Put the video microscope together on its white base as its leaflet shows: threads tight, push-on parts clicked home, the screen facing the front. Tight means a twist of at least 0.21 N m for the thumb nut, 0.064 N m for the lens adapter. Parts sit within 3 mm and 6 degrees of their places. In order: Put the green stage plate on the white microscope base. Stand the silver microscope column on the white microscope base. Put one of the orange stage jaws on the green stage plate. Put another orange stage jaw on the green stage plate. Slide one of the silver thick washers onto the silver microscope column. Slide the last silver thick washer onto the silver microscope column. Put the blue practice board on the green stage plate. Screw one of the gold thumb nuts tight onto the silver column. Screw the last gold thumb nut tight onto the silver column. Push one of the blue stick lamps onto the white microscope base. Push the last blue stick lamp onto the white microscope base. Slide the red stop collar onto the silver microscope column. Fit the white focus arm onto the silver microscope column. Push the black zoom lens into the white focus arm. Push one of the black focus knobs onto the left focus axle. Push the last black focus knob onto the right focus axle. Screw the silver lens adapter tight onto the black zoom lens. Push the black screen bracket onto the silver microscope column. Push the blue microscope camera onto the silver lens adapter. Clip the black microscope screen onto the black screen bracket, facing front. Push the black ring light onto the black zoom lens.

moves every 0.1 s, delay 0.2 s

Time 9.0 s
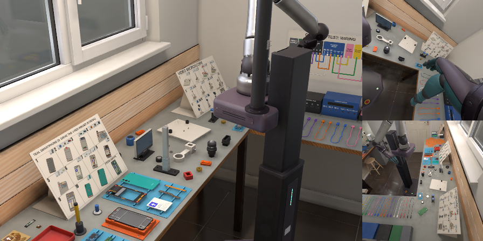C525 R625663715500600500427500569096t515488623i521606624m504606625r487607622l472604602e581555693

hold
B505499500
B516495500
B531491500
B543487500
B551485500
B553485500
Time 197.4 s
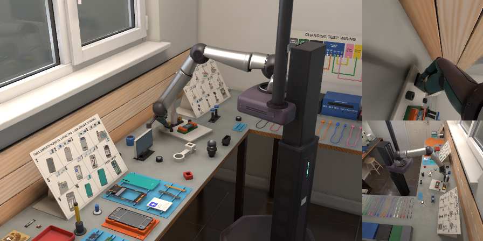C525 R480759787552577537443499582000t514537625i518546624m507544569r490541562l479540556e526647741

Rm500500498r500500499l500501498
R503499502t501512496i498496498m500500497r500500497l501501498
Rt502519493i498486493l501501498
R501499501i499484493m500501499r500501499l500500499
Rt503520493i502484493
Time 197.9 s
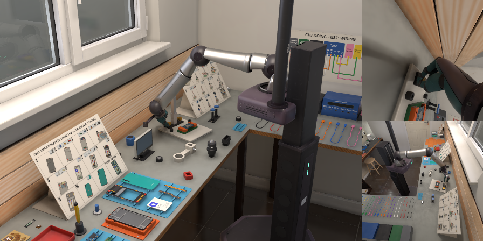C525 R481759787554577533448500585000t514539624i520548625m507544566r490541559l479541554e526649742

Rt504521492i503481491
Rt505522491i504481490
Rt505523490
Rt505522491i503481490
R504494502t504510495i501493496m500499502r500499502l501500502
R504492502t503492499i498516502m500500506l500500503
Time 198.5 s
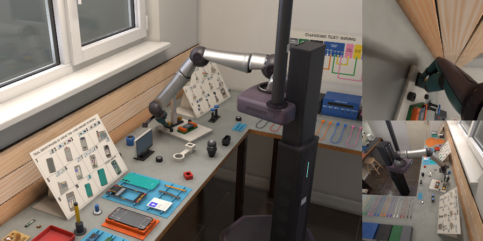C525 R480759787554577533447500585000t512540624i518547624m507545566r490542559l478541553e526649742

R504490502t503483501i498518501m500499508r500497504l500500504
R503488503i497525501r500498504
R502486504t500489501i497523500
R501486505i497520500r500500502l500500501
Ri498506500r500501502l501498502
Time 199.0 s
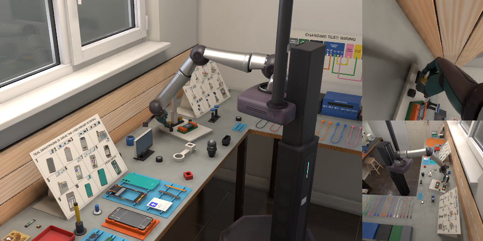C525 R481757787554577534448500585019t515523625i516571625m507543574r490539564l478541558e526646742

R501497500i500496501
Ri501493501l500499501
Ri501495500
hold
hold
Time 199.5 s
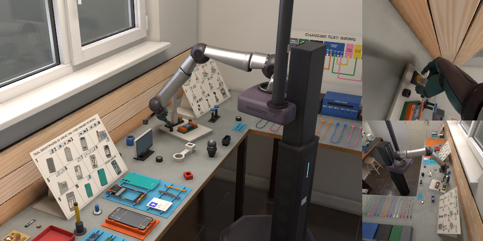C525 R481755787555577534448500585021t515521625i515572625m507543574r490540566l478539560e526645742

R502499499500496500500t500501500i500499500
R503499499500491500500t500504499i500497499
R503499499500485500500t500501500i499500500
R502499499500481501500t500505499i500496499m500500499r500500499
R503499498500478501500t501509498i501492499m500500497r500500497l501500497
R503499498500477500500t500499500i500500501m499500500r499500500l501500500
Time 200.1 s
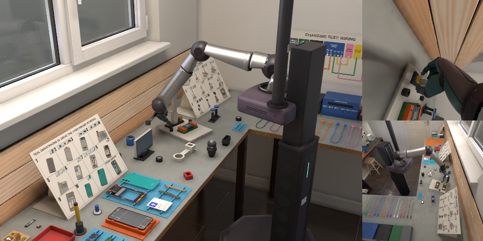C525 R481755787549577542436499577018t515524624i515570625m507543574r490540566l478539560e526641741

R504499498500477500500r500500501l500500501
R503499498499477500500r500500502
R503499498499477500500
R504500498499477500500
R504500498500480500500t500499500
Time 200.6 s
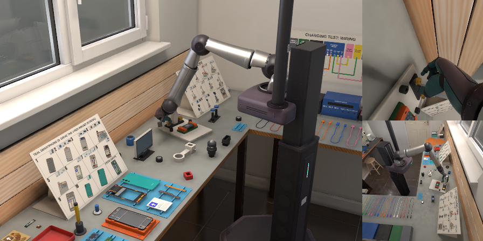C525 R481755787532577555414500551018t515524624i515570626m506543574r490540566l478539560e527633740

R504500499500484500500
hold
hold
hold
hold
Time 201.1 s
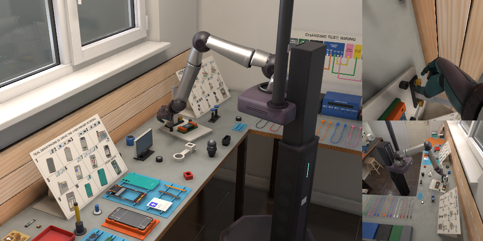C525 R481755787520577561405500532019t515523624i515570626m506543574r490540566l478539560e528631740

hold
hold
hold
R502498501
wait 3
R501500500
hold
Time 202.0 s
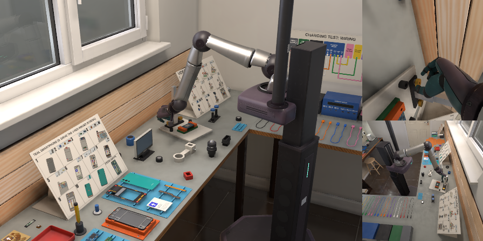C525 R482755787520577561405500532019t515523624i515570626m506543574r490540566l478539560e528630741

R501502499
R501504499
R501506500
R501506500
R501506500
R501505500
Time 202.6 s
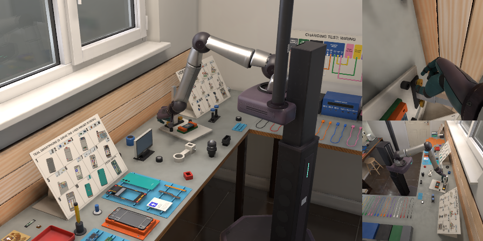C525 R481757787520577561405500532019t515523624i515570626m506543574r490540566l478539560e528632741

R501504500
hold
hold
hold
Rt500505500i500493499
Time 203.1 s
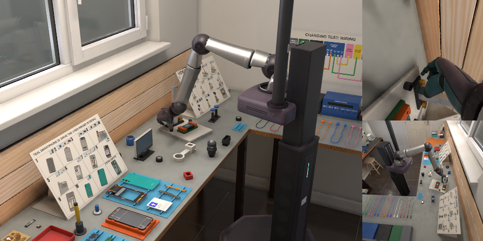C525 R481759787520577561405500532019t515523624i515570626m506543574r490540566l478539560e527634741

hold
Ri500494500
Rt500504500i500496500
Ri500496500
Rt500504500i500495500
Rt500504500i500495500
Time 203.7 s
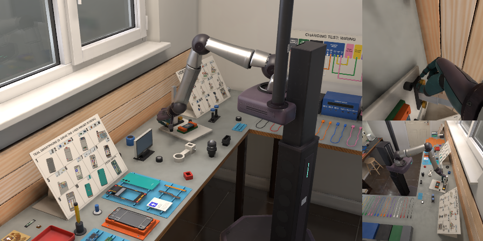C525 R481759787520577561405500532008t515529624i515562625m506543574r490540566l478539560e527634741

Rt500504500i501495500
Rt500504500i501495500
Rt500504500i501495500
Rt500504500i501495500
Rt500504500
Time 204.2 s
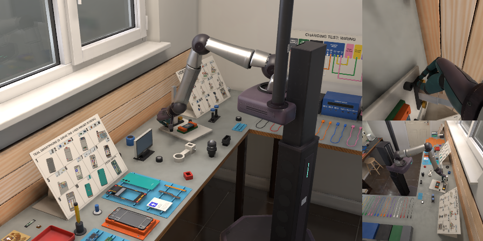C525 R481759787520577561405500532000t515535624i517554626m506543574r490540566l478539560e527634741

Rt500504500i500498499
R501499501500503500500t500503499i500496499
R501499501500506500500t501507497i501492497m501500499r500500499l501500499
R500499501500511500500t500504498i501495498m501500497r500500497l501500497
R499499501500516501500t500507498i501492497
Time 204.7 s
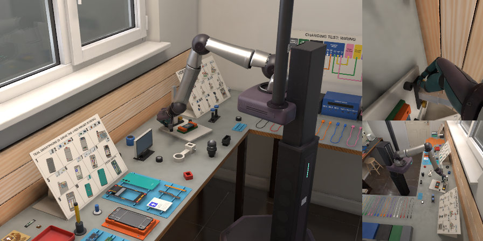C525 R481759787522577560406500535000t516538624i517550625m506543574r490540566l479539559e527634740

R499499501500519500500i501493498m500500497r500501498
R500499501500521500500r500501498l500501498
R500498502500522500500t500508497i501492497m500500497r500501498
R500499502500523500500t501510497i501491497r500500497l500501498
R501499502500523500500t501511497i502489496m500500498r500501498l500501498
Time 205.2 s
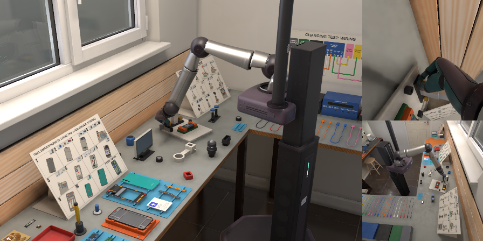C525 R481759787537577552419500558000t515539624i517550625m506543569r490541562l479540556e526638739

R502498503500523500500t501512496i502488495m500501498r499501498
R502499502500520500500t501512496i501490496
R502499502500516500500t502516495i502487495m500501500
Rt502517494i503485494
R502499501500505500500t502514496i501488495m500500498r500501498l500500499
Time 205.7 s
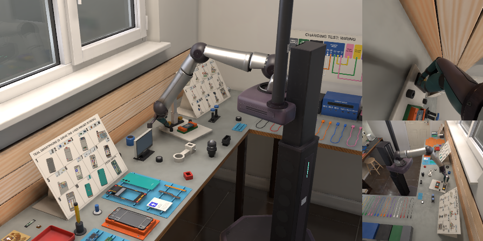C525 R481759787551577538440500580000t515540624i519549625m507544566r490542559l478541554e526645741

Rt500501499i497499499m500500497l500501498
Rt501501499i499501500m500499501r500500501l501499501
Ri499501500m500499505r500499504l501499503
Rt501505498i501497499m500500504
R502497501t501503499i500499500m500500502
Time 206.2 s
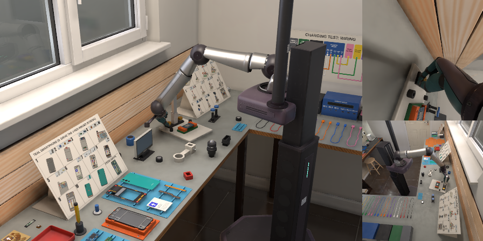C525 R481759787553577536444500583000t514539624i518550625m507543567r490542560l479540554e526647741

R502496501t500494500i499509501m500500502r500500502l500500502
R502494501t500484500i498523502m500500504r500499503l500499503
R501492502t501483500i498522501m500500505r500498503
R501490503t500488500i497526500r500499503l500499502
R501488505t500495500i497523499
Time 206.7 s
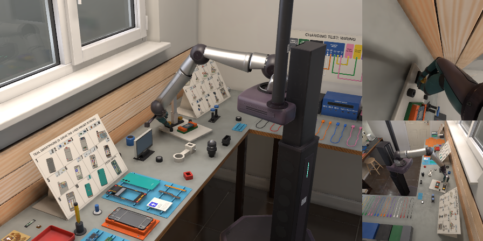C525 R481758786553577535444501583009t515526624i518556625m507543573r490540564l478539558e526646741

R502490505i496522499
Ri498507499
Ri500496501
Ri501492501
Rt501501500i501493501
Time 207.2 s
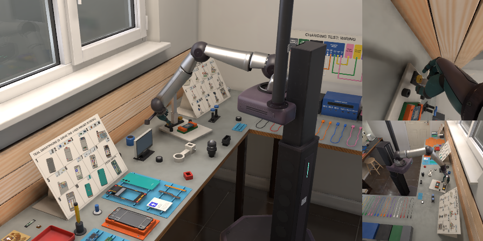C525 R481755788553577536444500583025t515521624i514579624m507544575r490540566l478539559e526643742

Rt500501500
hold
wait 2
R502499500500495500500t500501500i500497500
R502498499500490500500t501507499i501492498m500500498r500501498l501501499
R503498499500484500500t500502500i500497499m500500499r500501500l501500500e500483492
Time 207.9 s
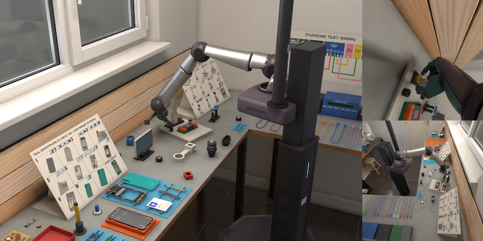C525 R481755787553577536444500583021t515522624i515572625m507544575r490540566l478539559e526643742

R503498498500479500500t500499501i499502501r500500501
R503499498500477500500i499504501m500500501
R503499498500476500500
R503499498500476500500i500501500
R504499498500476500500
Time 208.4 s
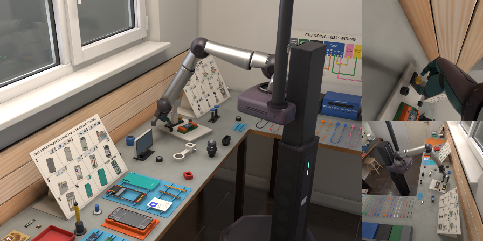C525 R481755787542577549424500565019t515523625i515570625m507543574r490540566l479539559e526636738

R504500498499479500500
R504500498499483500500
R503500499499489500500
hold
hold
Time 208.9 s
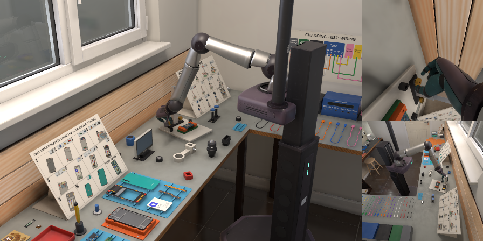C525 R482755787525577559408500539020t515523625i515571625m507543574r490540566l479539559e527631737

hold
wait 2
R500500501
R500502501
R500504500
R501505500
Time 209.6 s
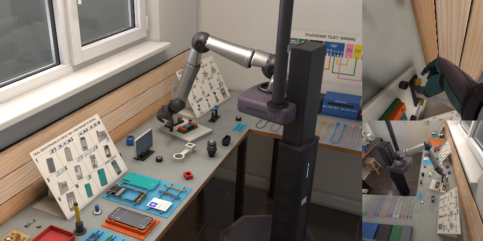C525 R481755787523577559407500536020t515523625i515571625m507543574r490540566l479539559e527631738

R501505500
R501505500
R501505500
hold
hold
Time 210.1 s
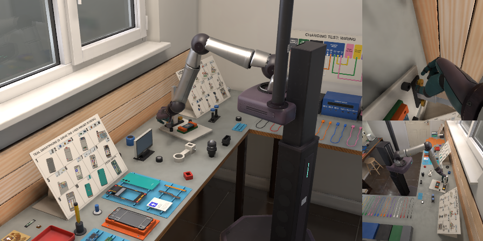C525 R481758787523577559407500536020t515523625i515571625m507543574r490540566l479539559e527633738

R502500500
hold
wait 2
R501499500t500507500i500495500
hold
Rt500506500i500494500
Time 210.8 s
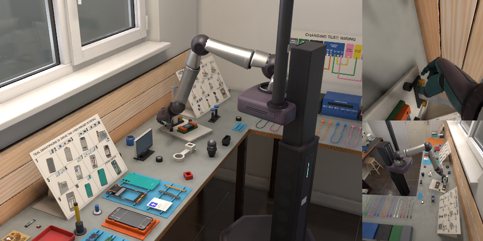C525 R481758787523577559407500536018t515524625i515570626m507543574r490540566l479539559e526634738

Rt500505500i500494500
Rt500505500i500494500
Rt500506500i501494500
Rt500506500i501494500
Rt500506500i501494500
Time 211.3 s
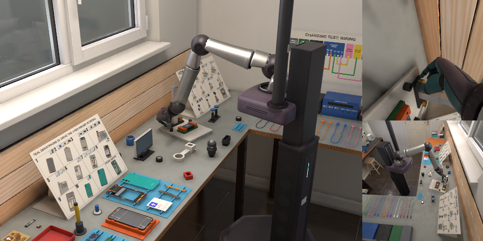C525 R481758787523577559407500536003t515534625i516560626m507543574r490540566l479539559e526634738

Rt500506500i501494500
Rt500501499i501494499
R501499500501501501500t501509497i501493497m500500499r500500499
R500499501501503501500m500500498r500500498l500501499
R500499501500507501500t500510497i501494498m500500497r500500497l500501498
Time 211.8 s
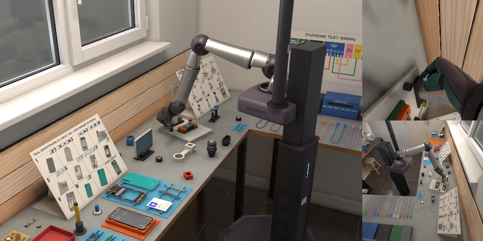C525 R481758787523577559407500536000t516538625i517551625m507544574r490540566l479539559e526634738

R500499502500512500500
R500499502500516500500m500500498r500501498l500500498
R500499502500519500500
R500500502500521500500t500510497i500494498
R501500503500522500500t501511496i501492497m500500499r500500499
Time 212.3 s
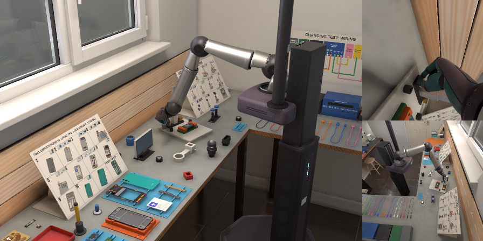C525 R481758787533577555415499552000t515540624i517551625m507544570r490541563l479540557e526636737

R501500503500523500500t501512496i501491496l500500499
R502499503500523500500t501513496i502490496m500500499r500500499
R503500503500523499500t501514495i502489495m500500499r500500499
R504500503500520499500t501515495i502487495m500500499
R504500503500516499500t502516494i502486494m500500499r500501499l501501499
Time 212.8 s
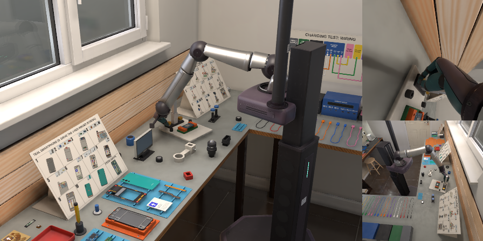C525 R480758787548577541436499577000t515541624i518551625m507544569r490541561l478540556e525643739

R504500503500510500500t502517493i502485493m500500499r500501499
R504500502t501510497i500493497m500500497r500500497l501501498
Rt500503498i497499499r500500497l500500498
Rm500501498
Rt501507497i500493497m500500501r500500501l500500501
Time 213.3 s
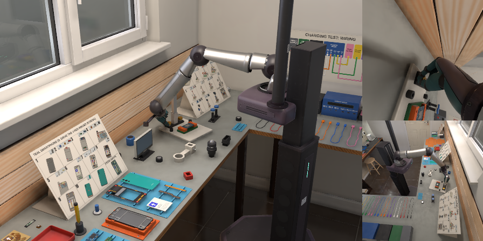C525 R481759787554577533448500585000t515542624i518552625m507544566r490541559l479541553e525648740

Rt501509497i500492497m500500502r500500502l500500502
R503496502t501507498i500494498m500500503
R503494502t501496500i499504500m500500504r500500502l500500502
R503492502t501484501i498515500m500500506r500499505l500500503
R502490502t501481501i497519500m499500505l500500502
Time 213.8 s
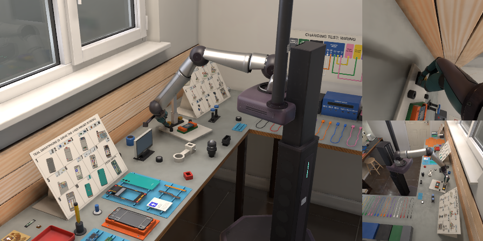C525 R481759787554577533448500585000t514541624i518553625m507544569r490541561l478541555e525648741

R501487503i497520501r500499503l500500502
R500485504i497518501m500500501r500500502
R501488503i497512500
Ri499501500l501499502
Ri500495500
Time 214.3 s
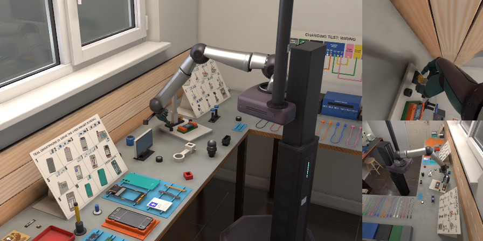C525 R482755788554577533448500585023t515522625i515577625m506544574r490540566l478541558e526645741

Rl500499501
hold
Ri500498500
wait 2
R502499500500498500500
R502499501500495500500
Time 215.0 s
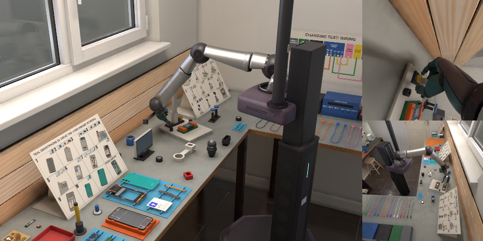C525 R481755788554577534448500585021t515522625i515572625m506544574r490540566l478539560e526644741

R503499502500491500500
R504499503500487500500
R505499504500484500500
R505498505500482500500
R505499505500481500500
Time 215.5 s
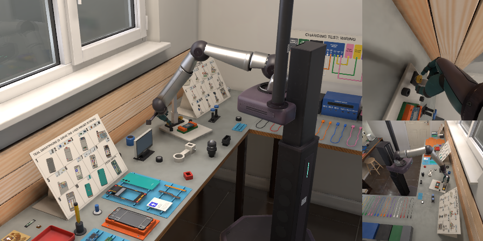C525 R482755789549577541436500577021t515522625i515572625m506544574r490540566l478539560e526640741

R505499505500481500500
R506500504500481500500
R506499504500481501500
R506499503500481501500
R505500502499481500500
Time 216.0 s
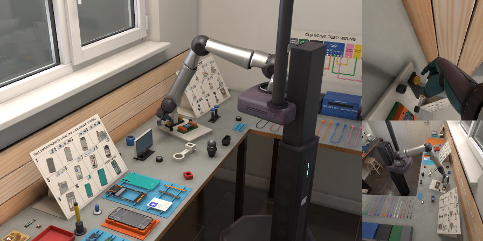C525 R483755792536577553417500556021t515522625i515572625m506544574r490540566l478539560e527634740

R504500502499481500500
R505500501500481500500
R504500500500481500500
R504501500500481500500
R503502500499483500500
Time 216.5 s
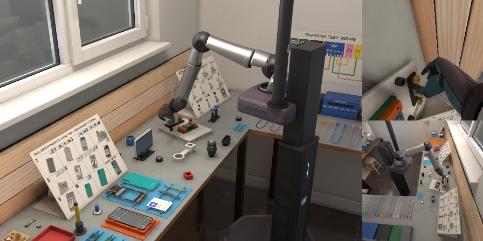C525 R484755793520577561405500531021t515522625i515572625m506544574r490540566l478539560e529631742

R503504499499486500500
R502507499500490501500
R502509499
hold
R501503500500499500500
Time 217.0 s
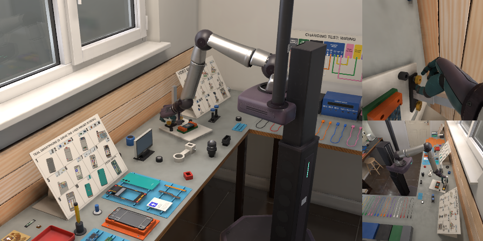C525 R484758792508577564401500513021t515522625i515572625m506544574r490540566l478539560e531631748

hold
hold
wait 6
Rt500505500i500495500
hold
R500499500t500505500i500495500
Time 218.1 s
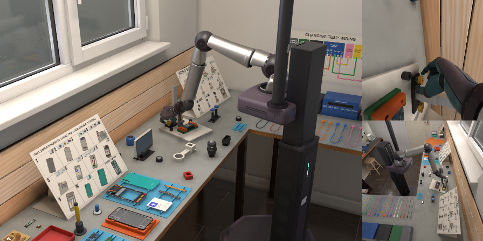C525 R484759792508577564401500512021t515522625i515572625m506544574r490540566l478539560e531632748

Rt500500499i500495500
Ri500495500
Ri501494500
Rt501512498i502490497m500500499r500500499l501500499
R502499500t502525493i503480492m500500497r500500497l501500497
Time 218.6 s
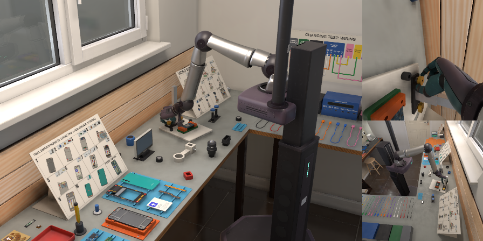C525 R483758792508577564401500512015t515524624i515564626m506544574r490540566l478539560e531632748

Rt503535487i505471486
R501499500500503500500t503533488m500500497r500500497l501500497
R500499500500506500500i506470487m500500497r500500497
R500499500500511500500m500500497l500500498
R500499501500514500500t504533487m500500497r499500497l500500498
